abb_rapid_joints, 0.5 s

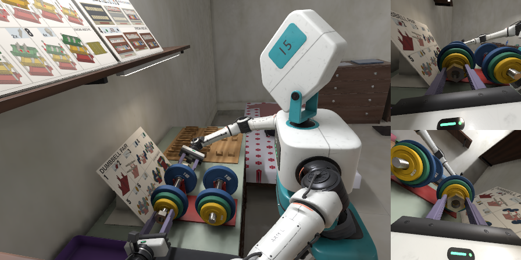R joints 65 41 -83 61 -6 72 -135, 547 -94 100, -1 100 0, 89 1 45, 57. L joints 67 50 -82 58 -10 79 -93, 543 193 99, 4 -99 -9, -98 -6 21, 57. Torso joints 268. Base. Camera 220 764 695, 26 -88 -40, -97 -24 -10
T_ROB_R: MoveAbsJ [65.4,41.4,-82.9,60.7,-5.8,71.6,-135.0], vmax, fine, tool0;
T_ROB_R: g_MoveTo 57.3;
T_ROB_L: MoveAbsJ [66.7,50.4,-81.9,57.8,-9.9,79.4,-93.2], vmax, fine, tool0;
T_ROB_L: g_MoveTo 57.3;
Set_torso [268.0];
Set_base [0.0,0.0,0.0];

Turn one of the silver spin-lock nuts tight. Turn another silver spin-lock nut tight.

T_ROB_R: MoveAbsJ [68.7,41.3,-89.5,61.2,-0.4,70.8,-114.3], vmax, fine, tool0;
T_ROB_R: g_MoveTo 32.6;
T_ROB_L: MoveAbsJ [64.0,49.8,-76.4,58.2,-13.5,79.2,-115.1], vmax, fine, tool0;
T_ROB_L: g_MoveTo 35.3;
Set_torso [266.9];
Set_base [-0.1,0.0,0.0];
